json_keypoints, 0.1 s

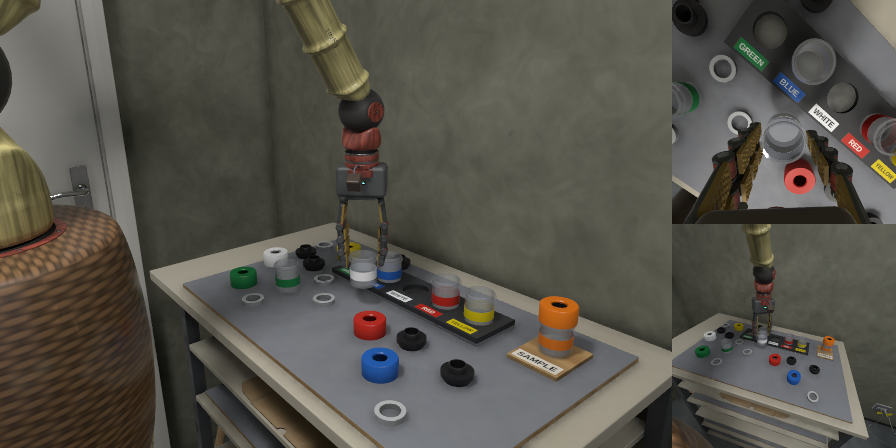R 640 6 966, 0 0 -100, 66 -75 0, 56. Base. Camera -14 -751 1360, 58 75 -31, 78 -62 -3
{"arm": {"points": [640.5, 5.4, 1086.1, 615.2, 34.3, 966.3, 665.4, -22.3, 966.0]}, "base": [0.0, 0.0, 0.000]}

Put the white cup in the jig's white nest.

{"arm": {"points": [687.3, -19.9, 1087.1, 663.0, 6.1, 967.0, 713.0, -45.8, 967.2]}, "base": [0.1, 0.1, 0.000]}
